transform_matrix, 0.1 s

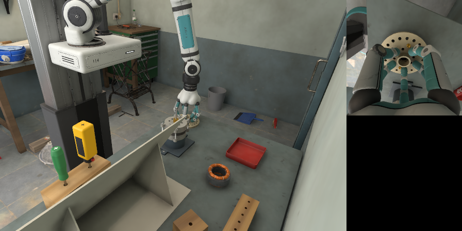R 418 239 876, -2 0 -100, 79 -62 -2, 43, tips 0 -29 147, 28 -9 147, 17 24 146, -17 24 147, -28 -9 146. Base. Camera 852 -571 1408, -46 73 -50, 83 55 4
matrix: 0.615 0.788 -0.018 0.418 0.788 -0.615 0.002 0.239 -0.009 -0.016 -1.000 0.876; gripper: 0.043; thumb: 0.000 -0.029 0.147; index: 0.028 -0.009 0.147; middle: 0.017 0.024 0.146; ring: -0.017 0.024 0.147; little: -0.028 -0.009 0.146
base: 0.000 0.000 0.000

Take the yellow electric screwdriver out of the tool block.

matrix: 0.615 0.788 -0.018 0.418 0.788 -0.615 0.002 0.239 -0.009 -0.015 -1.000 0.890; gripper: 0.045; thumb: 0.000 -0.031 0.147; index: 0.030 -0.010 0.147; middle: 0.018 0.025 0.146; ring: -0.018 0.024 0.147; little: -0.030 -0.010 0.146
